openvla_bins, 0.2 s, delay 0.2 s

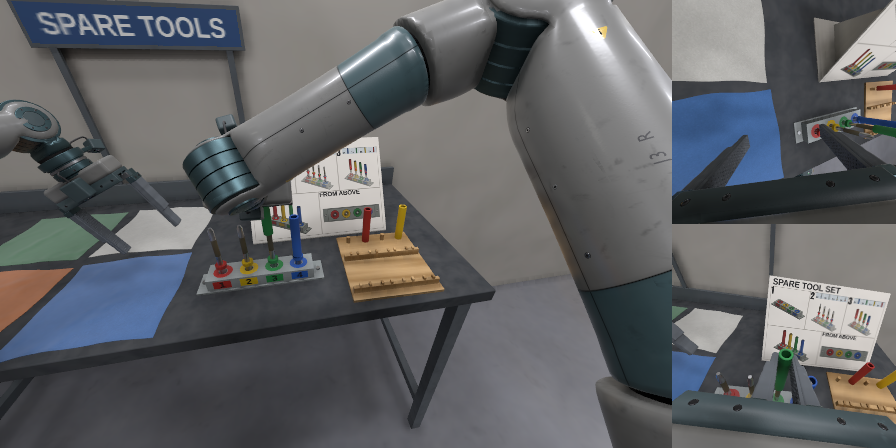R -155 -49 535, -13 2 99, 99 -8 13, 21. L -427 22 569, 41 73 55, 89 -46 -6, 128. Base. Head -11 32. Camera 449, 0 -85 -53

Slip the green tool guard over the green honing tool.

128 131 130 128 128 128 22 128 128 128 128 128 128 255 128 128 128 128 128
